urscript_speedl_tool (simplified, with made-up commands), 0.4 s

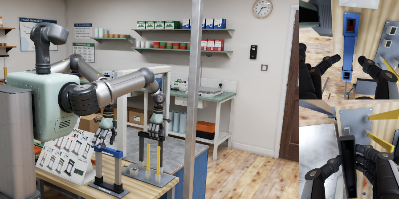R 58 566 1678, -2 100 -2, -56 -3 -83, 22, tips 0 -21 144, 23 19 146, 0 19 146, -23 19 146. L -212 548 1490, -2 100 -4, 57 4 82, 36, tips 0 28 144, 23 -90 139, 0 -26 146, -23 -90 139. Base. Camera 814, 0 20 98, 100 -2 0

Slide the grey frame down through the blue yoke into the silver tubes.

right: speedl(in_tool([-0.002, 0.002, -0.094, 0.00, 0.00, 0.00]), a=5)
right: rq_move(242)
right: set_thumb([0.000, 0.004, -0.002])
right: set_index([0.000, -0.006, -0.002])
right: set_middle([0.000, -0.004, 0.000])
right: set_ring([0.000, -0.005, -0.002])
left: speedl(in_tool([0.174, 0.025, -0.078, -0.03, 0.00, 0.00]), a=5)
left: rq_move(179)
left: set_thumb([0.000, -0.003, 0.000])
left: set_index([0.000, -0.016, -0.014])
left: set_middle([0.000, 0.002, 0.000])
left: set_ring([0.000, -0.019, -0.017])
set_base([0.000, 0.000, 0.000])
